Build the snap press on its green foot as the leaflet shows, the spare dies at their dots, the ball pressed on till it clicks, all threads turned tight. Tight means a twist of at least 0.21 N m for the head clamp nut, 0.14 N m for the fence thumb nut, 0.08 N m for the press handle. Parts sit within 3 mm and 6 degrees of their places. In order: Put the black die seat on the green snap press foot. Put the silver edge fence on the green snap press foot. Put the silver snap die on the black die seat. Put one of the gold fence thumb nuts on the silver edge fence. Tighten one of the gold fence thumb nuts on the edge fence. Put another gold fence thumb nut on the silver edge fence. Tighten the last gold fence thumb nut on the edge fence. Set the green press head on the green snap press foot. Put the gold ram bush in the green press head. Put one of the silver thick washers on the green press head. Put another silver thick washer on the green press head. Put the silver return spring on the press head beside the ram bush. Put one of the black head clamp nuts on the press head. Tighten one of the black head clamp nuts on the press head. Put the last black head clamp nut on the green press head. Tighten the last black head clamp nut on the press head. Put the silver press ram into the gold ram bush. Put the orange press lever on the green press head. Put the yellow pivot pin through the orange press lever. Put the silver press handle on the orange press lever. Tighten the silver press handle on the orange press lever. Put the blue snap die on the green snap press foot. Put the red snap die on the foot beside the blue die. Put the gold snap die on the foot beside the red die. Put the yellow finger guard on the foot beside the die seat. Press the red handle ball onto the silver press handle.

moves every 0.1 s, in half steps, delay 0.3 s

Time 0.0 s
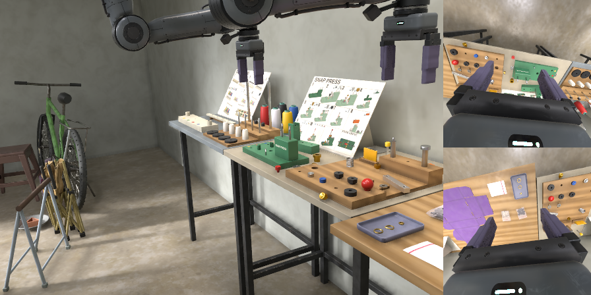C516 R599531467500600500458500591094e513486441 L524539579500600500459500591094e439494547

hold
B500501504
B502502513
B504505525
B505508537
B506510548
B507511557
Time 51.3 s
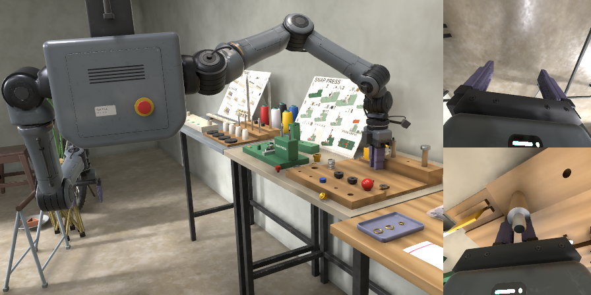C516 R622614569500600500516500401019e561502589 L357653629500600500402500481094e368608540

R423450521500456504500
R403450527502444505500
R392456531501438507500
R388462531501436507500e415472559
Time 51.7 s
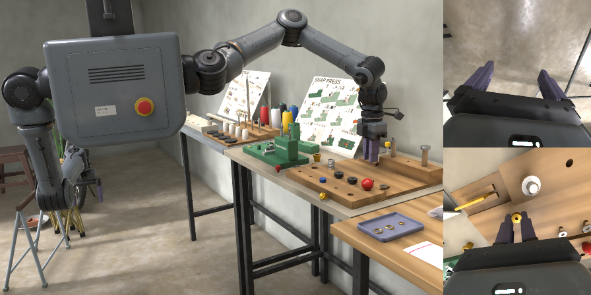C516 R614605572499600500534501406019e553495598 L357653629500600500402500481094e368608540

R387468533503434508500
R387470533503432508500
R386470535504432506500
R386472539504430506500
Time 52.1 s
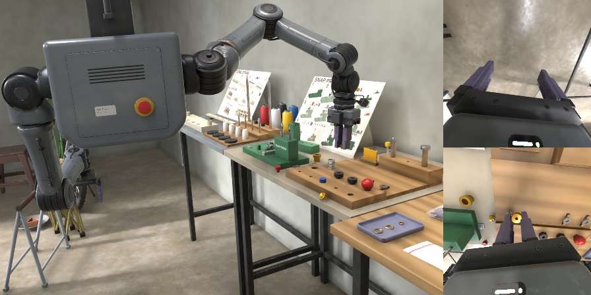C516 R590595578495600500573504432019e534489611 L357653629500600500402500481094e368608540

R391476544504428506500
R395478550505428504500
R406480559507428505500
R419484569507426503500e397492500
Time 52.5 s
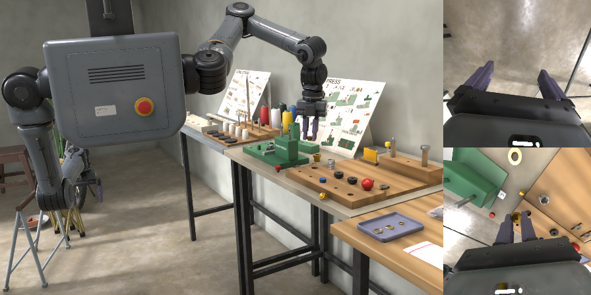C516 R565589587491600499597509479019e509487621 L357653629500600500402500481094e368608540

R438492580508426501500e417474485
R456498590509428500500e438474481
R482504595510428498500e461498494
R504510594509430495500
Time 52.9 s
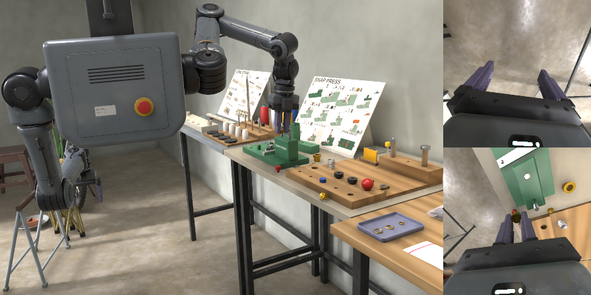C516 R545585601490599499593510535019e486484621 L357653629500600500402500481094e368608540

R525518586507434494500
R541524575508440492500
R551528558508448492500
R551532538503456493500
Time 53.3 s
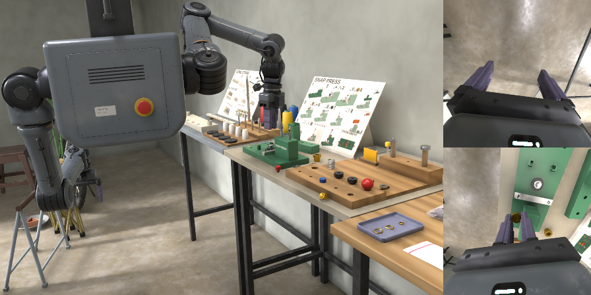C516 R542587621492600500561505579019e481487622 L357653629500600500402500481094e368609540

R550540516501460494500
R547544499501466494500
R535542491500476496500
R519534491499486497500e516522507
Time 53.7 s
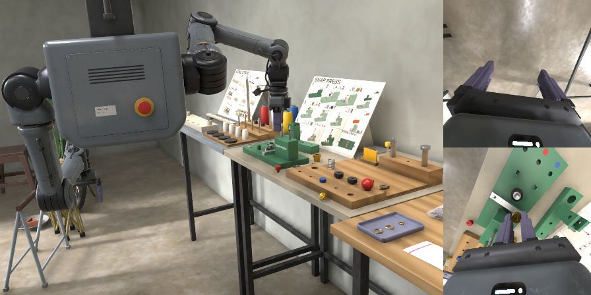C516 R553594633497600501526500597019e488496626 L357653629500600500402500481094e368608540

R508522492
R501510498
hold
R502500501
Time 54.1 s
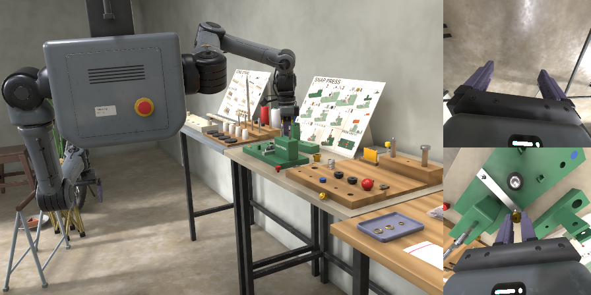C516 R559602631500600500509500600019e493502628 L357653629500600500402500481094e368608540

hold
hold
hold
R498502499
